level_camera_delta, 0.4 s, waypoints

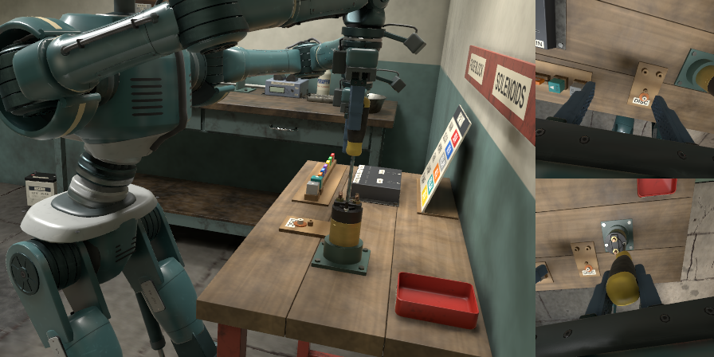R 156 156 863, 1 100 1, -12 1 -99, 29. L 193 245 1084, -1 100 1, -26 1 -97, 78. Base. Camera 428, 2 30 96, 100 -6 0

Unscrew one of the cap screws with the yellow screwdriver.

R501493501500510500471 L500500500 B500500500
